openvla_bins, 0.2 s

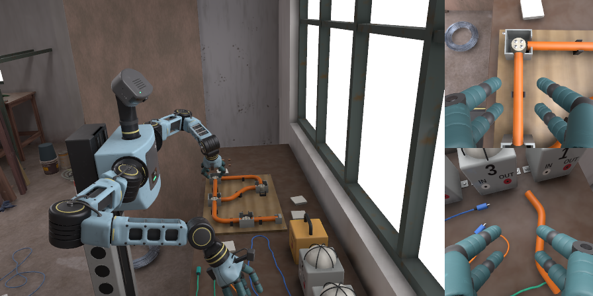R 72 383 918, 58 80 17, -24 36 -90, 42, tips 19 -29 131, 19 29 131, -19 29 131, -19 -28 131. L -40 118 1724, 5 61 79, 100 -6 -2, 42, tips 19 29 131, 19 -29 131, -19 -28 131, -19 29 131. Base. Camera 832, -6 -93 -35

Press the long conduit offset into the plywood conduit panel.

138 158 112 128 140 131 96 128 128 128 128 128 128 128 128 128 128 128 128 128 128 128 128 128 128 96 128 128 128 128 128 128 128 128 128 128 128 128 128 128 128
